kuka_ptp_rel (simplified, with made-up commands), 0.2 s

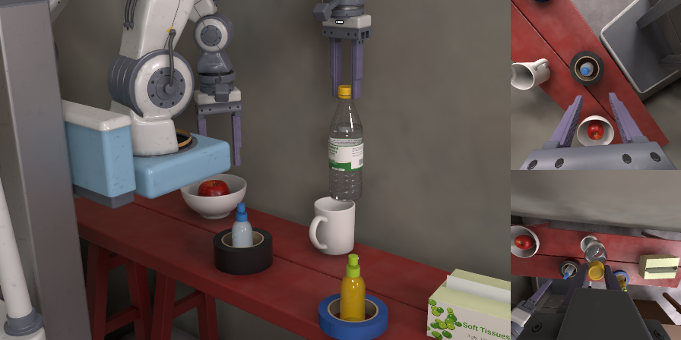R joints 14 17 108 0 55 -13, 657 -278 825, 0 -1 -100, 0 -100 1, 31. L joints -52 28 122 0 30 110, 500 -100 696, 0 0 -100, -84 54 0, 50. Torso joints 501. Camera -406 -1051 1134, 68 65 -33, 68 -73 -4

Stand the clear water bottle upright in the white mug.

R: PTP_REL {A1 -1.95, A2 0.12, A3 0.83, A4 0.00, A5 -0.94, A6 1.94}
R: GRIP(22.7)
